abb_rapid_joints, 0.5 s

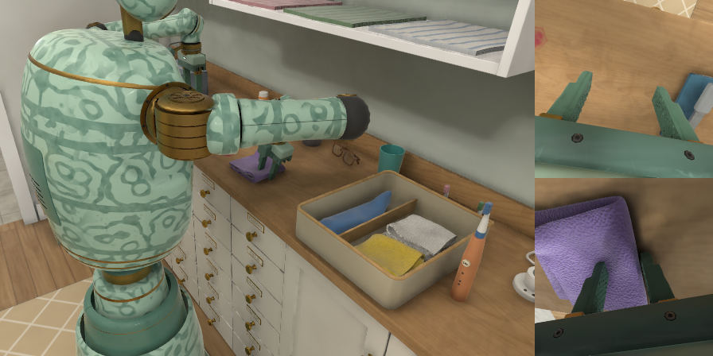R joints 98 21 -107 104 -111 68 58, 435 2 20, -3 27 -96, 10 -96 -28, 38. L joints 96 80 -76 119 138 -123 82, 401 387 167, 0 -1 -100, 1 100 -1, 70. Torso joints 279. Base. Camera -200 -855 600, 52 70 -49, 81 -58 3
T_ROB_R: MoveAbsJ [98.2,20.7,-106.9,103.7,-110.8,67.8,58.2], vmax, fine, tool0;
T_ROB_R: g_MoveTo 38.2;
T_ROB_L: MoveAbsJ [96.2,80.3,-75.9,119.1,137.8,-123.4,81.7], vmax, fine, tool0;
T_ROB_L: g_MoveTo 70.1;
Set_torso [279.0];
Set_base [0.0,0.0,0.0];

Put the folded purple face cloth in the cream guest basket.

T_ROB_R: MoveAbsJ [96.8,21.5,-106.0,104.3,-111.3,65.6,58.7], vmax, fine, tool0;
T_ROB_R: g_MoveTo 21.7;
T_ROB_L: MoveAbsJ [96.2,80.3,-75.9,119.1,137.8,-123.4,81.6], vmax, fine, tool0;
